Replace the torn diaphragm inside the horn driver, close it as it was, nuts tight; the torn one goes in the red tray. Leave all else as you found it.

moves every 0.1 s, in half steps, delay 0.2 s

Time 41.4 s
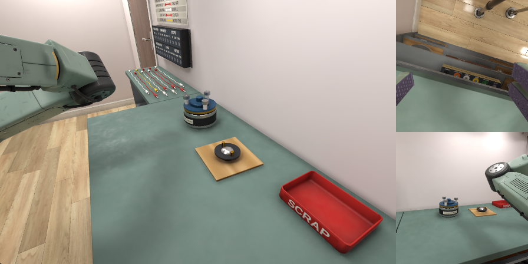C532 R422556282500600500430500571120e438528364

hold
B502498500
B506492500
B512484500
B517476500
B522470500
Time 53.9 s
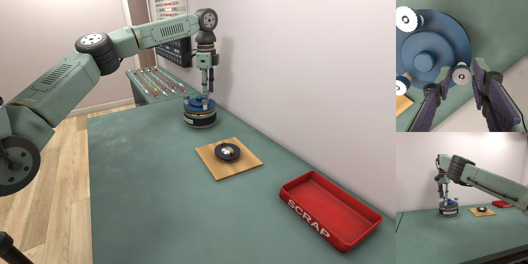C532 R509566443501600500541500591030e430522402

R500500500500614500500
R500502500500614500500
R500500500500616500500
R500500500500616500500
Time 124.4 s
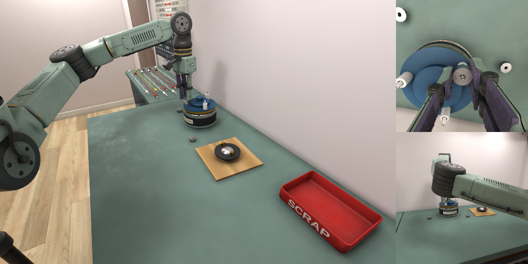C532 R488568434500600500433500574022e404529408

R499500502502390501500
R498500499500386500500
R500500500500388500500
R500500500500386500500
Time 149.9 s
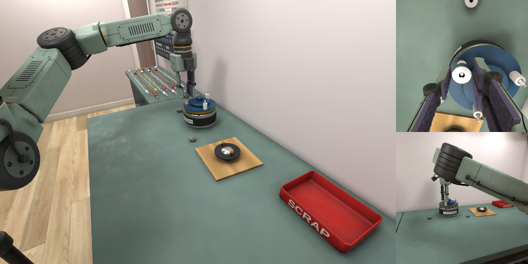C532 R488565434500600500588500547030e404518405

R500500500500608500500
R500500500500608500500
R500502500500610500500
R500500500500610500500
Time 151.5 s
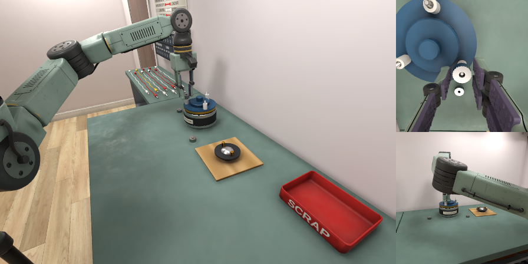C532 R488565434500600500408500461030e405526408

R500500500500598500500
R500500500500562500500
R500502500500522500500
R500500500500504500500
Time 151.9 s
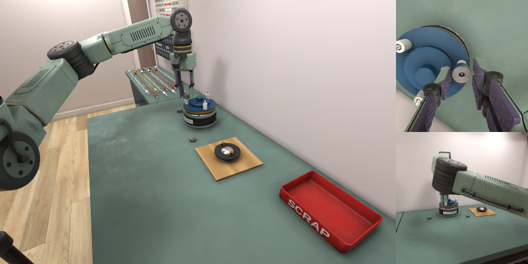C532 R488565434500600500405500532030e405527408

R500498500500500500488
hold
hold
hold
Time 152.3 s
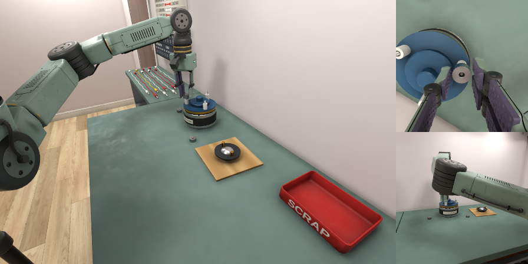C532 R488566434500600500407500536026e405527408

R500500500500490500500
R500500500500450500500e496486495
R500500500500410500500
R500500500500394500500
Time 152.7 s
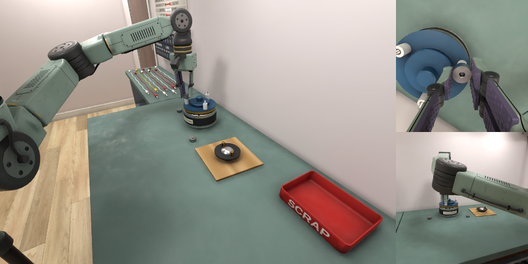C532 R488566434500600500406500534023e405527408

R500500500500392500500
R500500500500390500500
R500500500500390500500
R500500500500392500500
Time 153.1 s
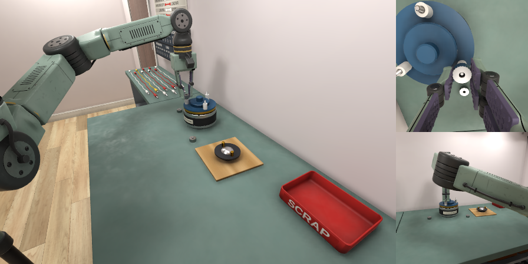C532 R488565434500600500411500454023e404523407

R500500500500392500500
R500500500500390500500
R500500500500390500500
R500500500500392500500e499494497
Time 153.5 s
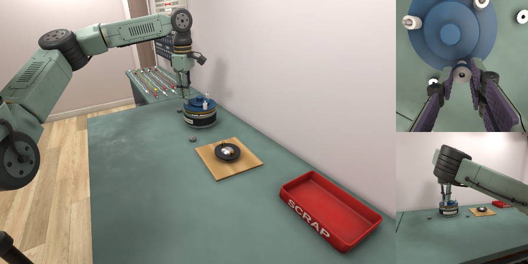C532 R488565434500600500472500404023e404519405

R500502500500392500500
R500502500500388500500e500500500
R500502500500390500500e499508504
R500502500500390500500
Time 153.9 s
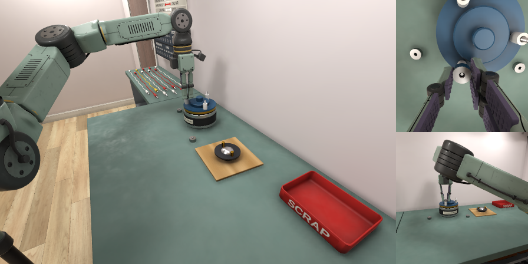C532 R488565434500600500549500413023e404516404

R500502500500392500500e499504502
R500502500500390500500e501506503
R500502500500388500500
R500502500500388500500e502500501
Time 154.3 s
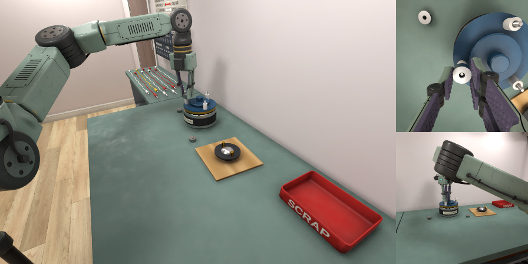C532 R488565434500600500597500475023e404517404

R500502500500388500500e501506503
R500502500500390500500
R500502500500388500500e502504501
R500502500500390500500
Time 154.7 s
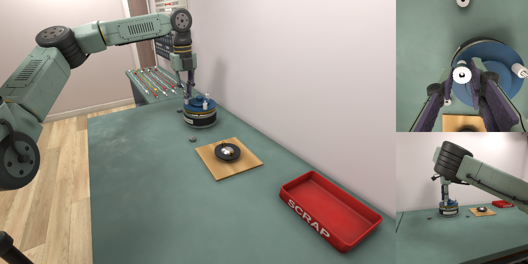C532 R488565434500600500585500553023e403517404

R502500501500400500500
R500498500500440500500
R500494500
hold
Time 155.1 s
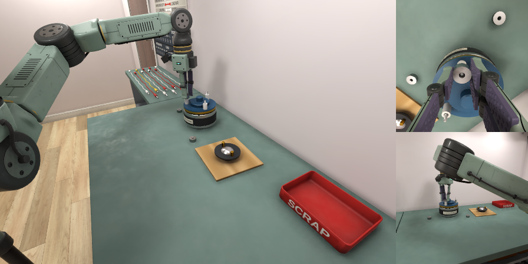C532 R488565434500600500533500594023e404515403

hold
hold
R500480500
R496462499e501494498
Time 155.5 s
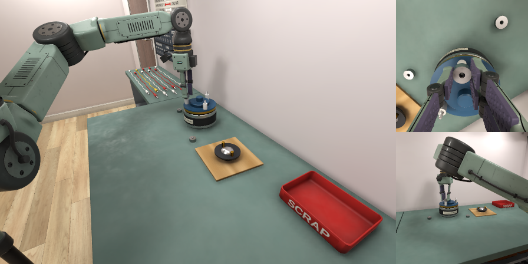C532 R488565434500600500524500597023e404514403

R481460497500508500500e486490496
R460476495500518500500
R438496492500530500500
R424518488500538500500
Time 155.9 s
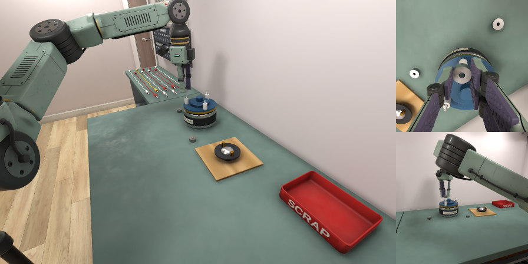C532 R485558434500600500527500596023e403513402

R424548488499546502500
R436570491497548501500
R456588495497542501500
R473594497499530502500
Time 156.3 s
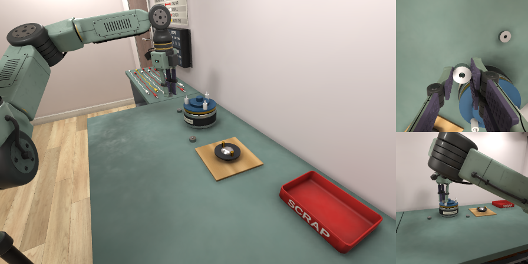C532 R472562432500600501550499587023e388515401

R488596497
R495590497500504500500e489546512
R498568499
R500548500
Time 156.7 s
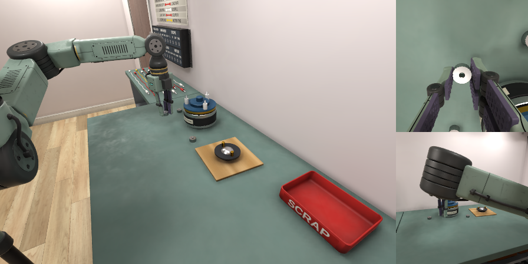C532 R465584431500600500569501573023e379525403

R500522500
R500508500500500500512
hold
hold
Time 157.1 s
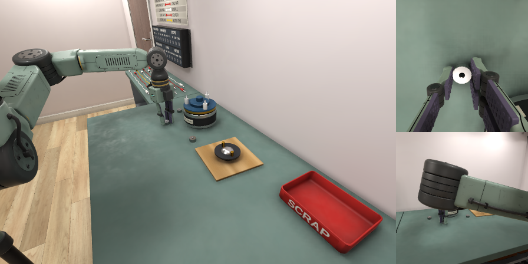C532 R465593431500600500569500573023e379530405

hold
hold
hold
hold
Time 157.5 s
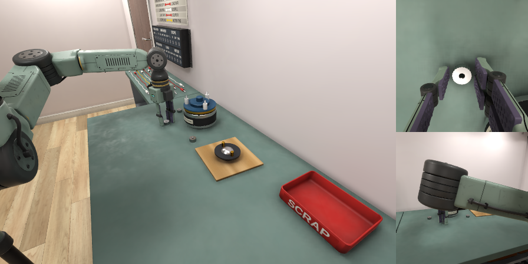C532 R465593431500600500569500573035e379531405

hold
R500474500
R500444500500500500492
R502414501
R509398501
R524394504
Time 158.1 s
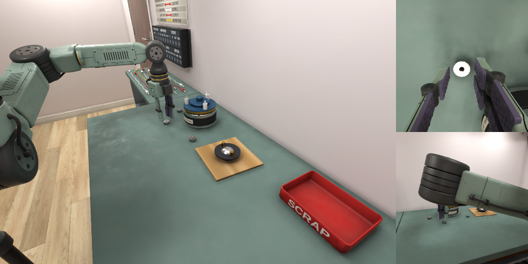C532 R465585431500600500569500573031e379528404

R540402505
R564420509
R582444511
R580476513
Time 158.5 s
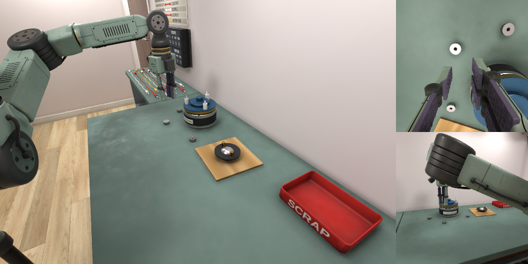C532 R471564432500600500569500573027e385518402

R567502511
R539528507
R517542504
R503548502
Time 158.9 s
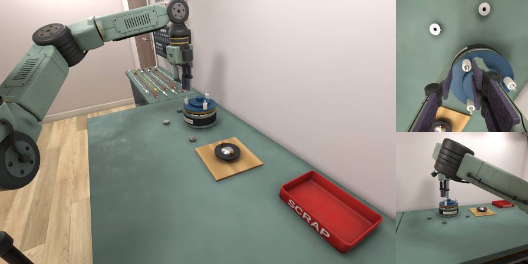C532 R487560434500600499569501573027e403515404

R502540501e492524509
R500524500
hold
hold
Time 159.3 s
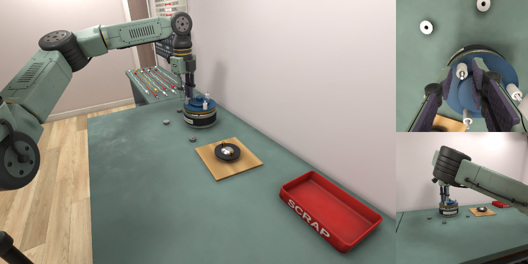C532 R488568434500600499569500573027e403520405

hold
R500500500500500500483
hold
hold
hold
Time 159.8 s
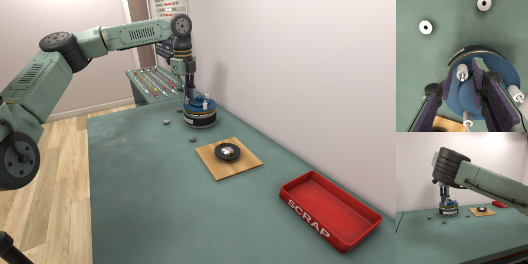C532 R488569434500600500569500573027e403520406

hold
hold
R500488500500500500495
R500468500
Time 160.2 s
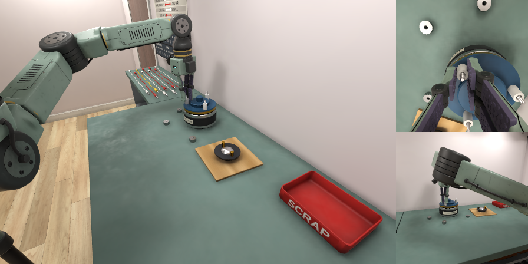C532 R488569434500600500569500573014e403520406

R500450500
R500444500
R491448506
R477460513
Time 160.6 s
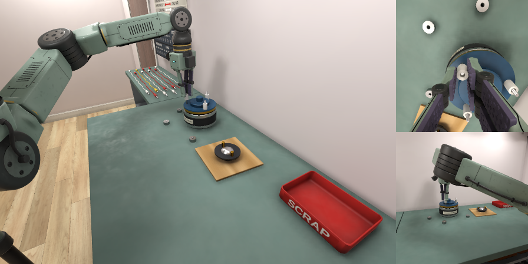C532 R488564434500600500569500573014e404518405

R458482523
R441506535
R433532540
R437558537
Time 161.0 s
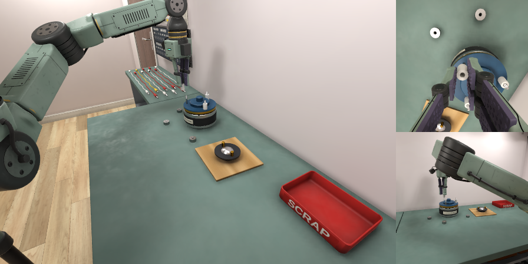C532 R483555437500600500569500573014e402514403

R451578527
R469592518
R484596509
R492598504
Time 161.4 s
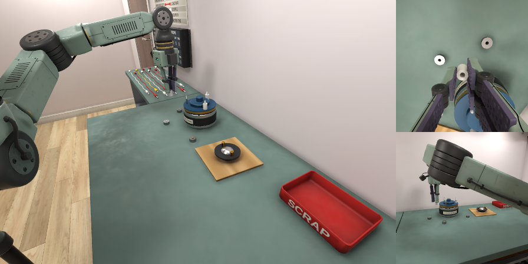C532 R470566445500600499569500573014e391520404

R497582501
R500562500
R500536500e492526504
Re496514502
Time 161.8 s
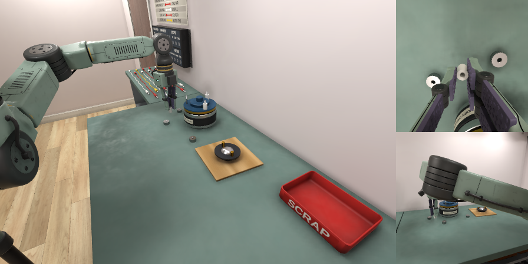C532 R468585446500600499569501573014e387528406

R499502502500500500514
hold
R500500500
hold
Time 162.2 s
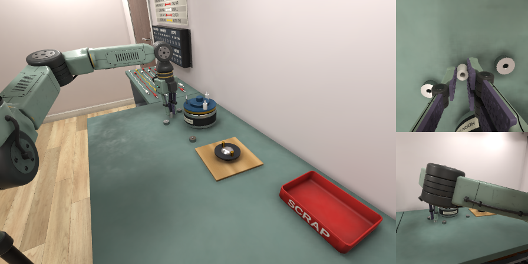C532 R468590446500600500569500573014e386532407

hold
hold
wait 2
R500476500
R500450500
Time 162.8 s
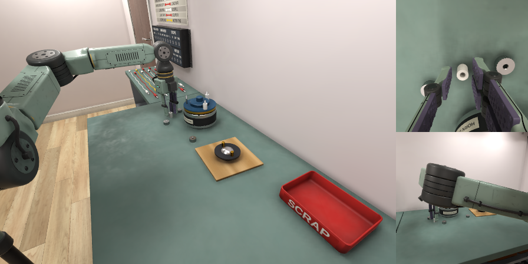C532 R468590446500600499569500573028e386532407

R505422496
R511408491
R525402483
R542412473
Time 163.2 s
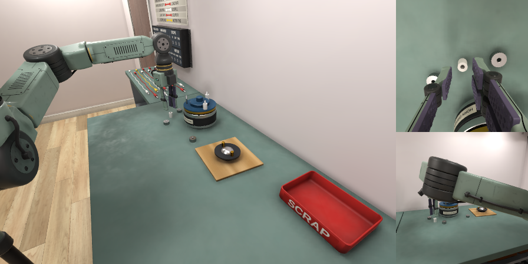C532 R468581446500600500569500573028e387527406

R561430462
R574450453
R584470445
R588486443
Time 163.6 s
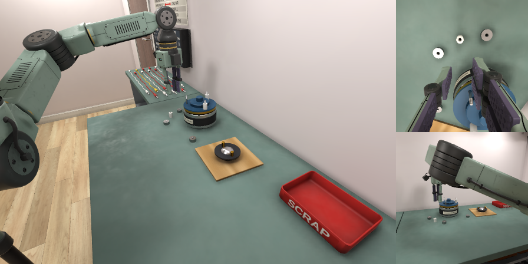C532 R476562440500600500569500573028e395518404

R587496440
R582500444
R569508454
R551518467
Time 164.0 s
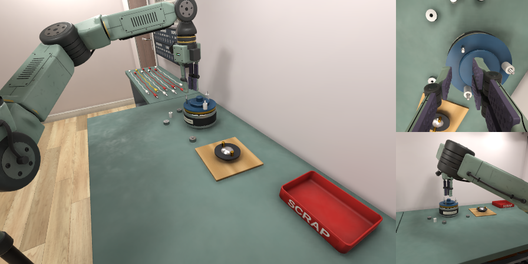C532 R495558428500600499569501573028e410515403

R528530483501500498500
R512540493
R503542499
R500538500
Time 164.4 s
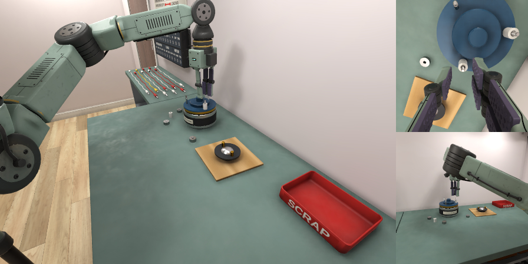C532 R506561420500600500569500573028e419516402

R500522500
R500508500
hold
hold
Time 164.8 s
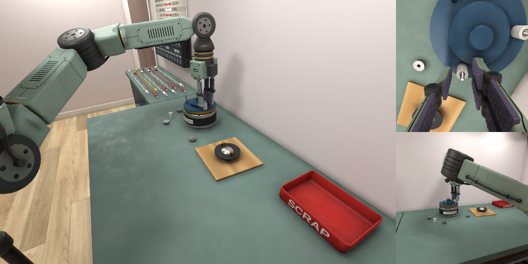C532 R506569420500600500569500573028e418519404

R500500500500500500481
hold
hold
hold
hold
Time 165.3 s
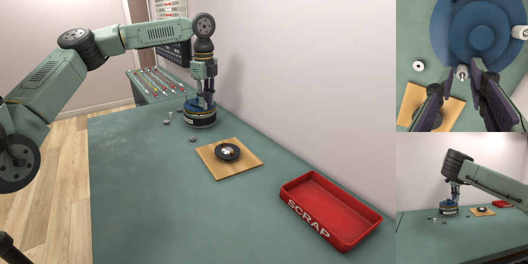C532 R506569420500600500569500573021e418519404

hold
R500488500
R500466500
R498446499e507484493
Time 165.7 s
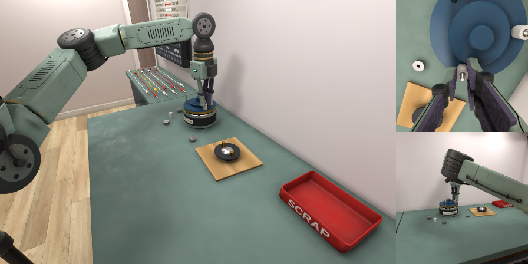C532 R506569420500600500569500573014e418519404

R497436498
R485448490
R467464478
R444486465
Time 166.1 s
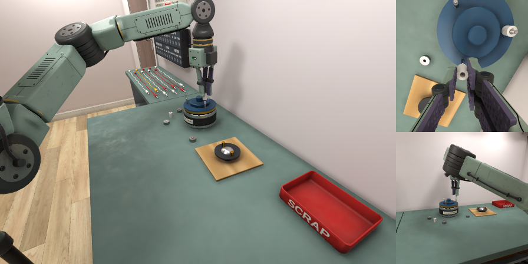C532 R506558420500600500569500573014e419515402

R428506453
R422528448e413506505
R423550449e420540516
R436574460e432556520
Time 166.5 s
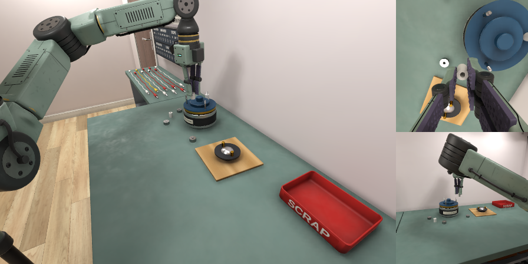C532 R493556412501600501569499573014e407511402

R454592472e451554516
R472602481
R488604489
R495588497
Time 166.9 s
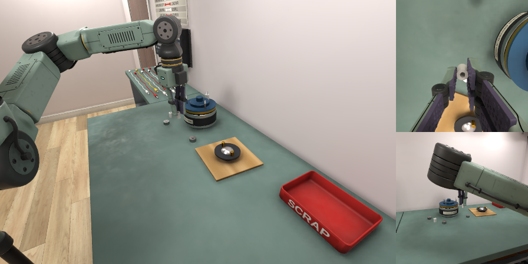C532 R482569405500600501569499573014e392520405

R498566499
R500536500
R500516500
R500504500500500500514
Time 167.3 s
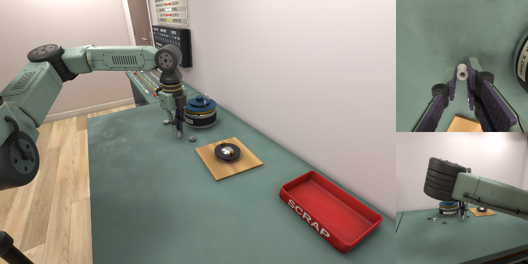C532 R480589403500600500569500573014e390528407

R500500500
hold
hold
hold
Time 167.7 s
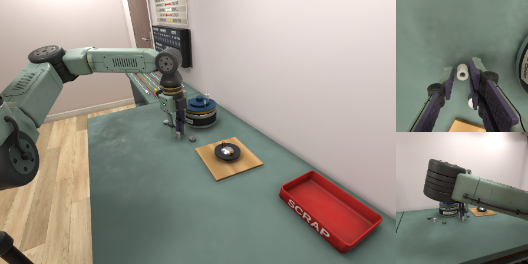C532 R480590403500600500569500573022e390529407

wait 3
R500476500
R502448501
R504418505
R508406513e514464490
